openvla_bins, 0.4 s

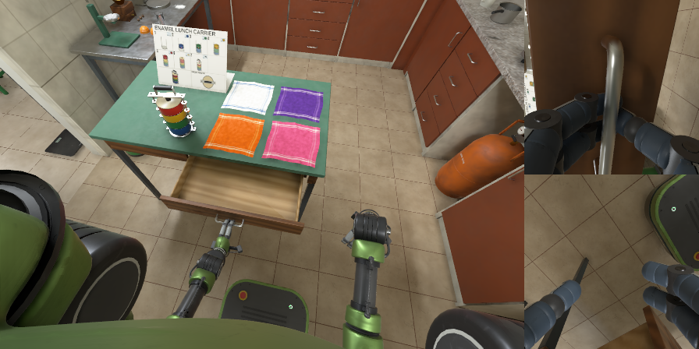R 331 218 797, 0 53 85, -67 63 -40, 50, tips 0 -34 146, 12 33 146, -12 33 147. L -137 208 956, 20 -70 68, -5 69 72, 0, tips 0 3 142, 12 0 144, -12 0 144. Base. Camera 1653, 0 -53 -85

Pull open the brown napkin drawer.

128 128 128 128 128 128 101 128 128 128 128 128 128 128 128 128 128 128 128 128 128 128 81 128 154 133 128 103 132 128 103 132 128 128 128
